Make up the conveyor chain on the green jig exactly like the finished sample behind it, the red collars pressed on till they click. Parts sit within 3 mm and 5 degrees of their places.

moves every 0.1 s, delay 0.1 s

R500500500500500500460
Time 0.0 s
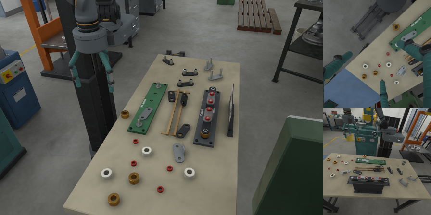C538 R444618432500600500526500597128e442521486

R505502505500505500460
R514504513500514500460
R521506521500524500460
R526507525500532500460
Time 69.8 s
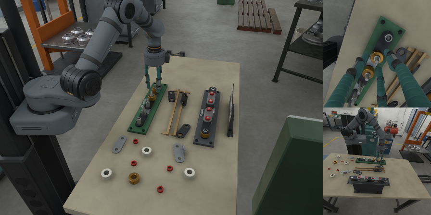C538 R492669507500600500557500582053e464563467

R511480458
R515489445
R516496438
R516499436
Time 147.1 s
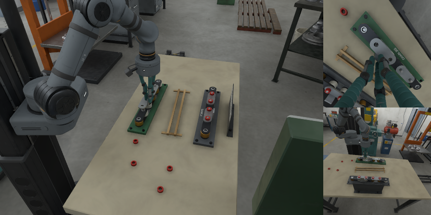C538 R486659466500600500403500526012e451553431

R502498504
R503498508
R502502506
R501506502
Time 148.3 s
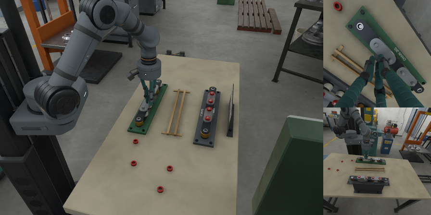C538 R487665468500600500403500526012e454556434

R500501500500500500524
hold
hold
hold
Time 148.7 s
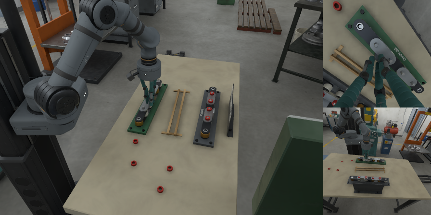C538 R487665468500600500403500526016e454556434

hold
hold
R500498499
R501489496
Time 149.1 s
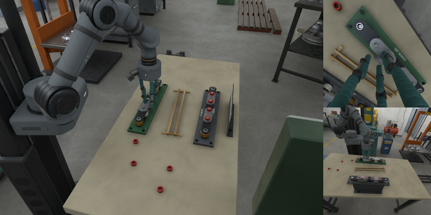C538 R487665468500600500403500526036e454556434

R502481491
R505483478
R509490463
R513498451
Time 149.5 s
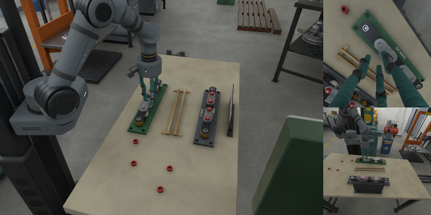C538 R488659463500600500403500526036e452553430

R515503444
R515505442
R515505442
R515505442e501505470
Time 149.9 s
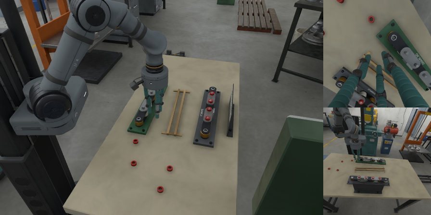C538 R495659440500600501403500526036e452551417

R515506442499500499500
R514508442
R515512443
R515518446
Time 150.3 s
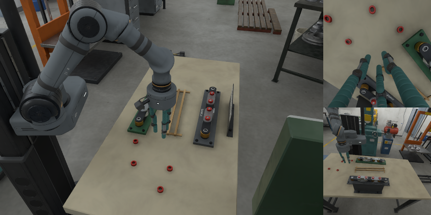C538 R501662414500600500403500525036e454554404

R514522449
R510521460
R506516474
R503508489
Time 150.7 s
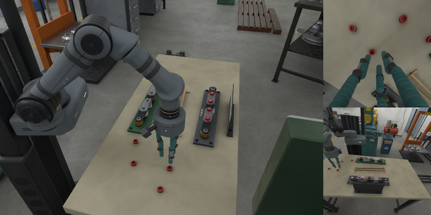C538 R507672391500600500403500526036e462561391

R501502497
hold
hold
R500509501
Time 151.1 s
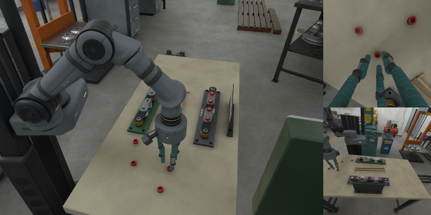C538 R507673389500600500403500526036e462561391

R500518501
R500520501
R500517500
R500510500
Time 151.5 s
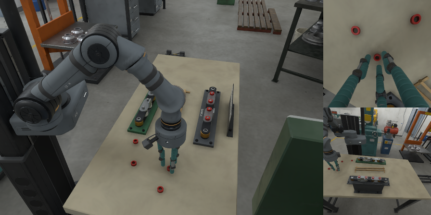C538 R507680389500600500403500526036e465566391

hold
hold
R500500500500500500476
hold
hold
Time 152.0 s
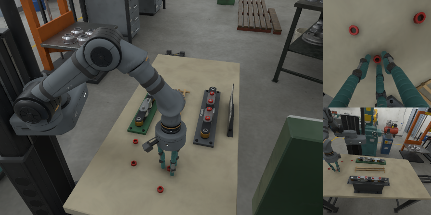C538 R507682389500600500403500526034e465566391

hold
hold
hold
hold
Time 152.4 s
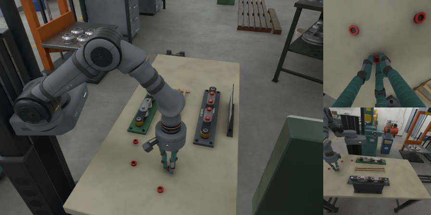C538 R507682389500600500403500526021e465566391

hold
R499498501
R499486504
R498473510
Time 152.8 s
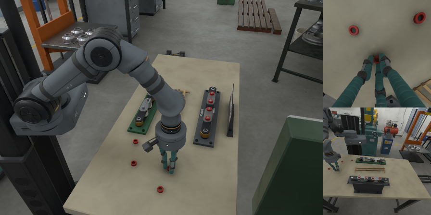C538 R507681389500600500403500526020e464564392

R495465526500503500500
R491464544500506501500e482480523
R489471556500507501500
R488480561500508501500
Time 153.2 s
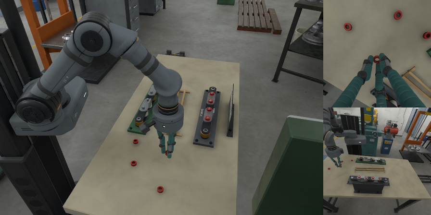C538 R505666403501600499405501531020e456555401

R488488563500510501500
R489492564500511501500
R487494564501511500500
R487494565501511500500
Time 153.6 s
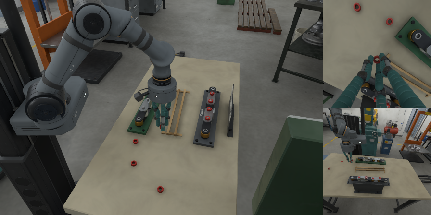C538 R500661428500600499410501544020e455553412

R487494565501511500500e499503532
R488495565501511500500e500506533
R488495565501510500500e502505535
R488497564501509500500e503507537
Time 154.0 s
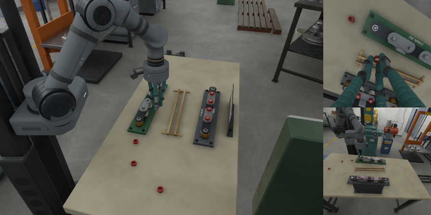C538 R494658457500600499419501558020e454553427

R488502564501509500500e505511540
R488508560501508500500e505515540
R491511547501506500500
R495512530501503500500
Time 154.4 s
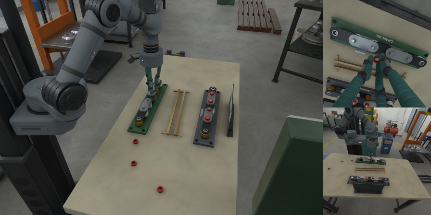C538 R489659485500600499427501569020e456558444

R498507514
hold
R500500499
hold
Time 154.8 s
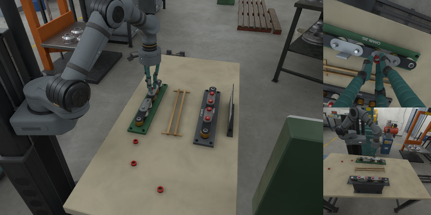C538 R487662493500600499429500571020e457561451

hold
hold
R501503500
R501507500
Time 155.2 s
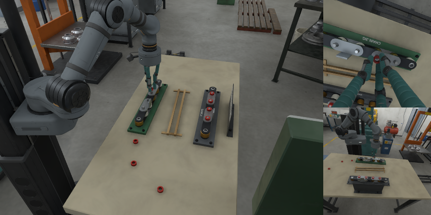C538 R487662493500600500429500570020e457561450

R501509500
R500509500
R500510500
R500511500
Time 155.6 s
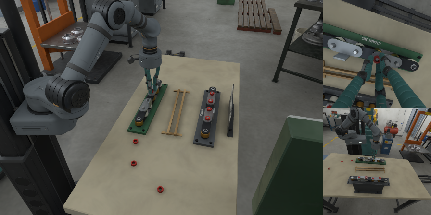C538 R488666493500600500429500571020e458563451

R500510500
R500514500
R500515500
R500513500
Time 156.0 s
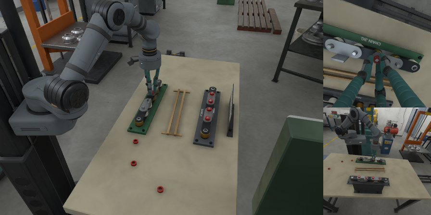C538 R487667493501600500429500570020e458564452

R500506500
R500499500
R500498500
hold
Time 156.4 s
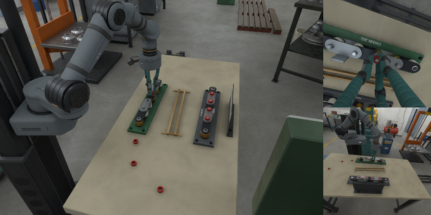C538 R488667493500600500429500570020e458563452

hold
R500498500500500500516
hold
R500498500
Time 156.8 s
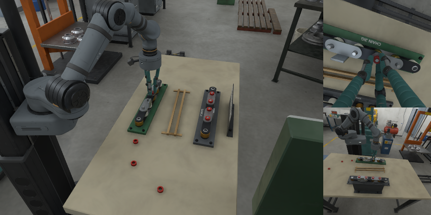C538 R488667493500600500429500570022e458563452

hold
hold
hold
R500494497
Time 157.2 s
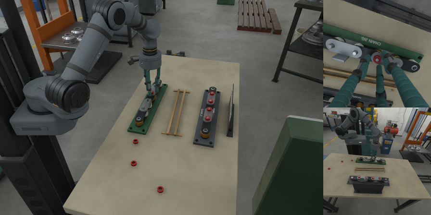C538 R488667493500600500429500570036e458563452

R501484493
R502479479
R504481460
R505487445
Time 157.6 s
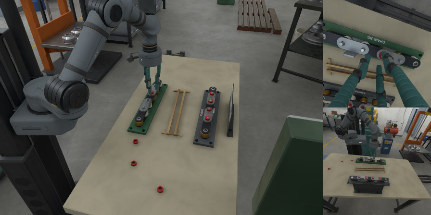C538 R489659483500600500429500570036e455557443

R505493437
R505499436
R505502437
R506503436
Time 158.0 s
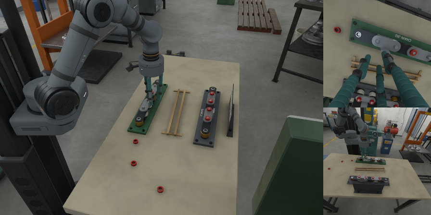C538 R491657459500600501429500570036e452552429

R506503436
R506504436e494501465
R505505436
R505505436
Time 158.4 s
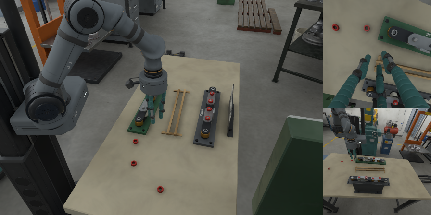C538 R493659430500600500429500570036e449551413

R506505437
R506505437
R506505436
R506505438
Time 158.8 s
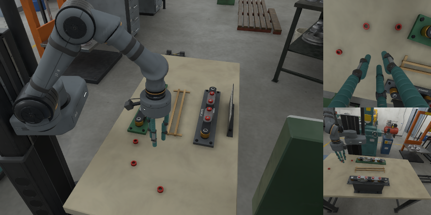C538 R496661402500600500429500570036e449551399

R505506442
R505511448
R505520456
R504523464e508519480
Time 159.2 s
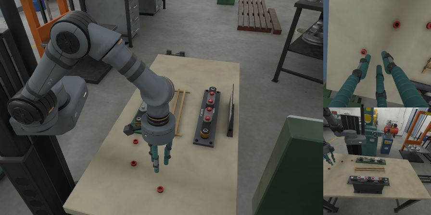C538 R498667375500600501429499570036e453557383

R503521473
R501514483
hold
hold
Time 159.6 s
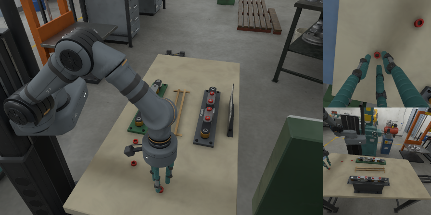C538 R498673367500600500429500570036e455562378

R501499501
hold
R501505500
R500513501
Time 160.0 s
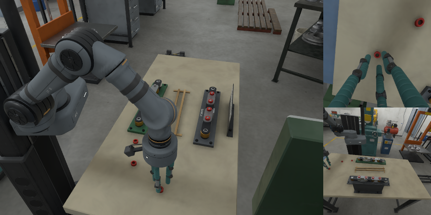C538 R499673367500600500429500570036e455562379

R500518501
R500519500
R499514500
R499506500
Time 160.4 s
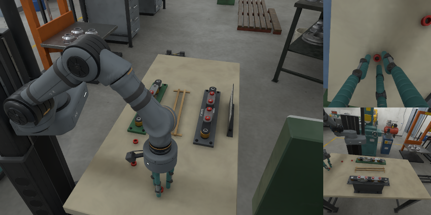C538 R499681367500600500429500570036e458565378

hold
hold
R500500500500500500476
hold
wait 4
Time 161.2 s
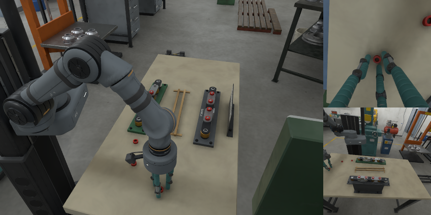C538 R499682367500600500429500570036e458566378

hold
hold
hold
hold
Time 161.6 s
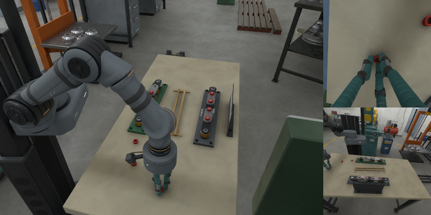C538 R499682367500600500429500570021e458566378

hold
hold
R500493501
R499480504
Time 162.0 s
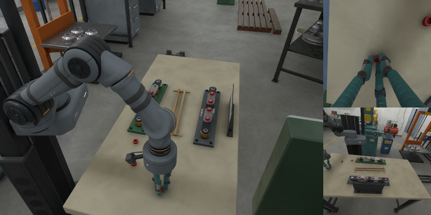C538 R499681367500600500429500570020e457565378

R498468514
R496461531
R494463546
R492472556
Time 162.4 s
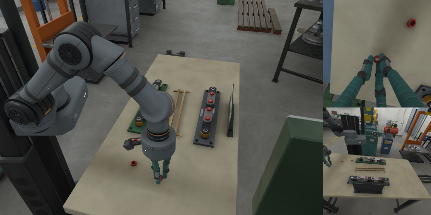C538 R498669374501600500429501570020e452558383

R491482562
R491490564
R491493565
R491495564e496498528
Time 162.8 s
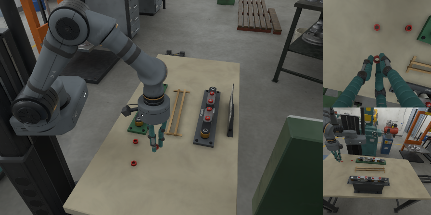C538 R494660400501600499429501570020e447550397

R491495565501501500500
R491495565501501500500
R492496565
R492496564
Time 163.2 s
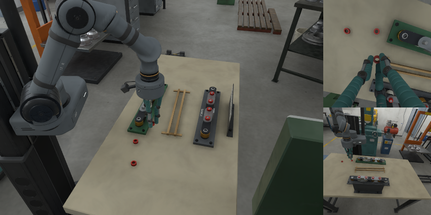C538 R490657432501600499430501571020e446549414

R491496564
R491497564
R491500563
R492504559
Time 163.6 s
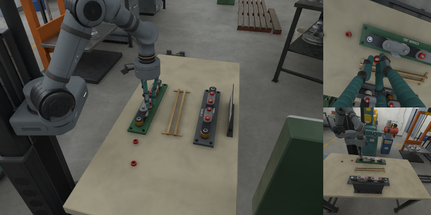C538 R486656461500600499430501571020e449551430

R494510545e506514529
R497517525
R499516509
hold
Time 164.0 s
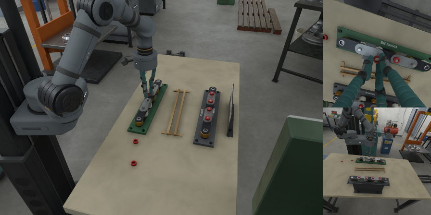C538 R483660477500600498430501571020e451555439

hold
R500500499
hold
hold
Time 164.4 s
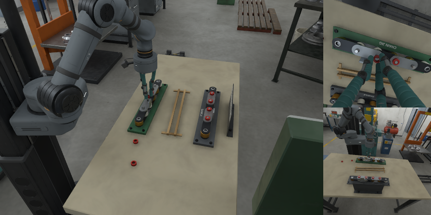C538 R483662478500600500430500571020e452556439

R501503500
R501507500
R501509500
R500509500
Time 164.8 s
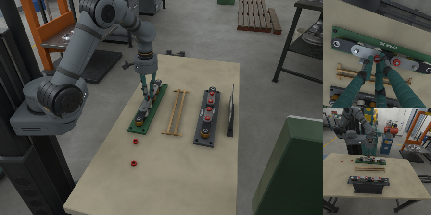C538 R484664477500600500430500571020e452557440

R501510499
R501511499
R501512500
R501516500
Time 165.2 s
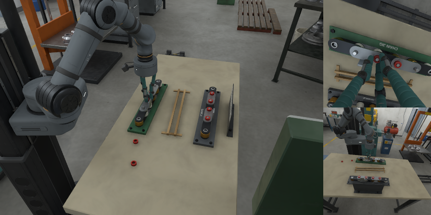C538 R483666477501600500430500571020e453558440

R501516500
R501513499
R501505499
R501498500
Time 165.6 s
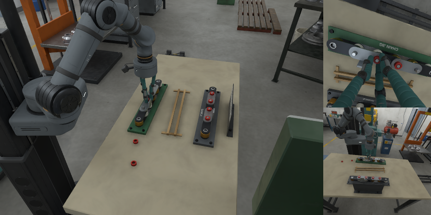C538 R483667478501600500430500571020e453559441

R501496500
hold
hold
R501496500500500500516
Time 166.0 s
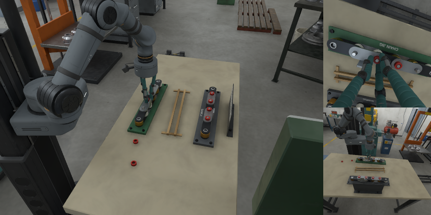C538 R483667477500600500430500571020e453559441

hold
hold
hold
hold
hold
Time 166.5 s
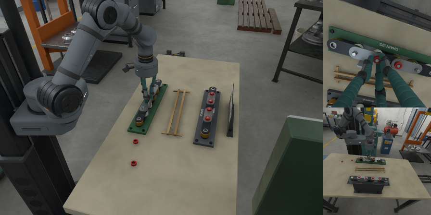C538 R484667477500600500430500571020e453559441

hold
hold
hold
hold
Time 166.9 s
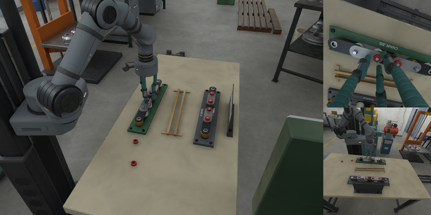C538 R484666478500600500430500571036e453558440

R499494498
R499482495
R497477486
R494481474
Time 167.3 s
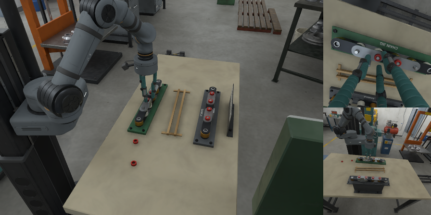C538 R484663477500600500430500571036e452556439

R492491460
R489501447
R488509441
R488514441
